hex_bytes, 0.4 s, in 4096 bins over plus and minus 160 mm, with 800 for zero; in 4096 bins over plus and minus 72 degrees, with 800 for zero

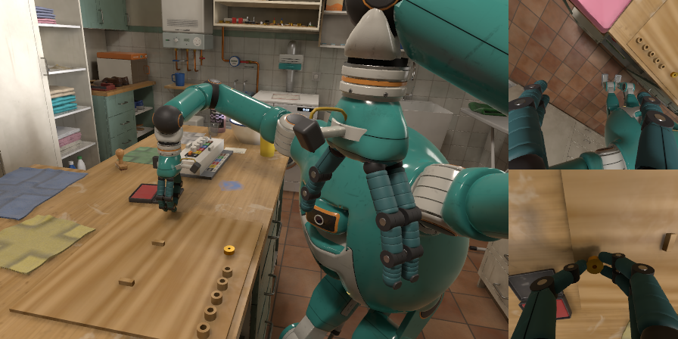R -205 432 822, 0 100 0, -18 0 -98, 16, tips 0 -17 145, 12 16 146, -12 17 147. L 113 193 322, 0 100 0, -46 0 89, 126, tips 0 75 145, 12 -74 147, -12 -74 147. Base. Camera 485, 2 36 93, 100 -5 0

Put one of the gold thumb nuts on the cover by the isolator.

78E64637F80B7FA599FD18008177F38007EA7FD8007E87F9800800800800800800000800800800800800800800800800800800800
